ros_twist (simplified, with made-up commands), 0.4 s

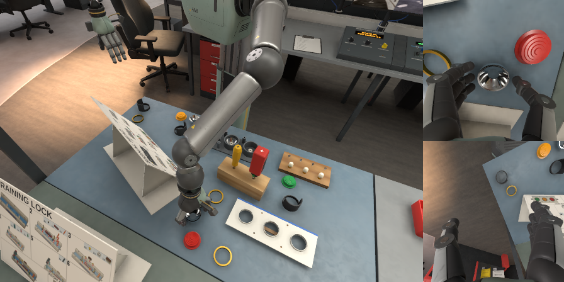R 442 -275 318, 0 0 -100, 0 100 0, 126, tips 0 -75 145, 23 74 147, 0 74 147, -23 74 147. L 605 411 27, 1 -1 -100, 100 6 0, 69, tips 0 45 145, 23 -42 146, 0 -42 147, -23 -42 147. Base. Camera 814 683 759, -50 -46 -73, -69 72 2

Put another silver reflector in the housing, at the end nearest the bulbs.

right_twist: {linear: {x: 0.000, y: 0.000, z: 0.000}, angular: {x: 0.00, y: 0.00, z: 0.00}}
right_gripper: {position: 0.126}
right_thumb: {thumb_x: 0.000, thumb_y: 0.000, thumb_z: 0.000}
right_index: {index_x: 0.000, index_y: 0.000, index_z: 0.000}
right_middle: {middle_x: 0.000, middle_y: 0.000, middle_z: 0.000}
right_ring: {ring_x: 0.000, ring_y: 0.000, ring_z: 0.000}
left_twist: {linear: {x: 0.000, y: 0.000, z: -0.003}, angular: {x: 0.00, y: 0.00, z: 0.00}}
left_gripper: {position: 0.060}
left_thumb: {thumb_x: 0.000, thumb_y: -0.013, thumb_z: 0.000}
left_index: {index_x: 0.000, index_y: 0.014, index_z: 0.000}
left_middle: {middle_x: 0.000, middle_y: 0.012, middle_z: 0.001}
left_ring: {ring_x: 0.000, ring_y: 0.013, ring_z: 0.000}
cmd_vel: {linear: {x: 0.000, y: 0.000}, angular: {z: 0.000}}
